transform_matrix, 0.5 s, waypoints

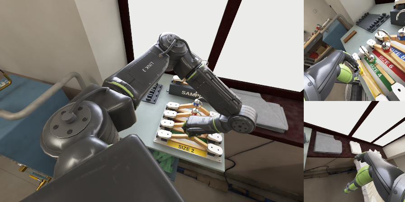R 579 -114 399, 0 0 -100, 100 0 0, 96, tips 15 -12 123, 21 106 124, 4 106 125, -13 107 122, -28 104 102. L 379 194 129, 1 2 -100, 46 -89 -2, 16, tips 15 -30 124, 24 -61 125, 6 -60 125, -10 -43 56, -22 -42 51. Base. Head 54 48. Camera 71 64 646, 39 54 -74, 81 -59 0
right matrix: 0.000 1.000 -0.002 0.579 1.000 0.000 -0.001 -0.114 -0.001 -0.002 -1.000 0.399; gripper: 0.096; thumb: 0.015 -0.012 0.123; index: 0.021 0.106 0.124; middle: 0.004 0.106 0.125; ring: -0.013 0.107 0.122; little: -0.028 0.104 0.102
left matrix: 0.886 0.463 0.006 0.379 0.463 -0.886 0.023 0.194 0.016 -0.017 -1.000 0.129; gripper: 0.016; thumb: 0.015 -0.030 0.124; index: 0.024 -0.061 0.125; middle: 0.006 -0.060 0.125; ring: -0.010 -0.043 0.056; little: -0.022 -0.042 0.051
base: 0.000 0.000 0.000
head: 0.944 0.833

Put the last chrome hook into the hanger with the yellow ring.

right matrix: 0.001 1.000 -0.004 0.579 1.000 -0.001 -0.002 -0.114 -0.002 -0.004 -1.000 0.399
left matrix: 0.886 0.463 0.007 0.378 0.463 -0.886 0.024 0.195 0.017 -0.018 -1.000 0.131; gripper: 0.033; thumb: 0.015 -0.020 0.124; index: 0.025 -0.072 0.126; middle: 0.006 -0.071 0.125; ring: -0.010 -0.042 0.058; little: -0.022 -0.041 0.052
head: 0.937 0.832
